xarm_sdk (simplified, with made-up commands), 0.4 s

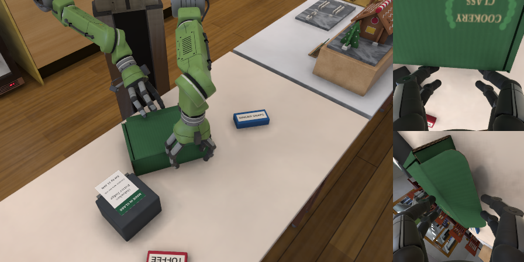R 420 2 896, 71 33 -62, -70 32 -64, 86, tips 19 -51 146, 18 51 146, -18 53 147, -18 -51 147. L 624 71 881, 1 -8 -100, -9 99 -8, 73, tips 18 44 147, 18 -45 147, -18 -44 147, -18 44 147. Base. Camera 1140 -45 1570, -65 17 -74, 26 96 -1
right.set_servo_cartesian([420.2, 2.4, 895.8, -134.3, 27.2, -89.4])
right.set_gripper_position(578)
right.move_thumb(18.5, -50.9, 146.4)
right.move_index(18.4, 50.8, 146.3)
right.move_middle(-18.4, 53.4, 146.6)
right.move_ring(-18.4, -51.3, 146.8)
left.set_servo_cartesian([623.9, 70.6, 880.9, -175.2, 0.0, -175.1])
left.set_gripper_position(492)
left.move_thumb(18.1, 44.4, 146.6)
left.move_index(18.4, -44.6, 146.5)
left.move_middle(-18.4, -43.6, 147.0)
left.move_ring(-18.4, 44.0, 146.6)
base.move(0.0, 0.0, 0.0)

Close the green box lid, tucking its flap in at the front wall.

right.set_servo_cartesian([421.2, 2.6, 896.3, -134.0, 27.1, -89.4])
right.set_gripper_position(577)
right.move_index(18.4, 50.7, 146.1)
right.move_middle(-18.4, 51.4, 146.8)
right.move_ring(-18.4, -50.8, 146.7)
left.set_servo_cartesian([617.7, 70.4, 876.0, -175.0, 0.0, -174.9])
left.set_gripper_position(484)
left.move_thumb(18.5, 44.4, 146.5)
left.move_index(18.4, -44.4, 146.5)
left.move_middle(-18.4, -43.9, 147.0)
left.move_ring(-18.4, 43.7, 147.1)
base.move(-0.1, -0.1, 0.0)
